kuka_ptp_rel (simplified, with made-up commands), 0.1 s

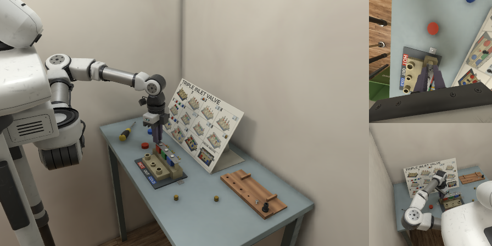R joints -83 113 82 128 67 82 -163, 592 88 90, 0 -1 -100, 88 47 -1, 15. Torso joints 545. Base. Camera 208 -750 646, 46 75 -47, 86 -51 1

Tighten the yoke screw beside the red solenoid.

GRIP(0.1)
